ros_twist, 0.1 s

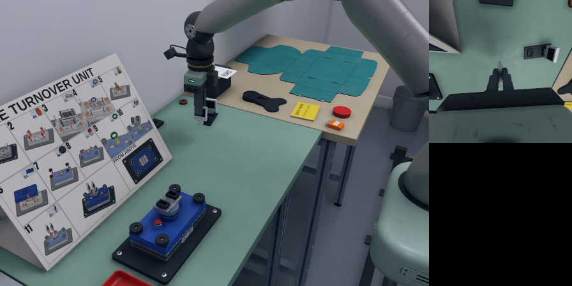R 643 -17 957, 1 0 -100, 16 -99 0, 9. Base. Camera 157 808 1467, 39 -74 -54, -88 -48 1

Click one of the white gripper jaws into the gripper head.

twist: {linear: {x: -0.083, y: 0.231, z: 0.043}, angular: {x: 0.03, y: 0.00, z: -0.11}}
gripper: {position: 0.000}
cmd_vel: {linear: {x: 0.000, y: 0.000}, angular: {z: 0.00}}
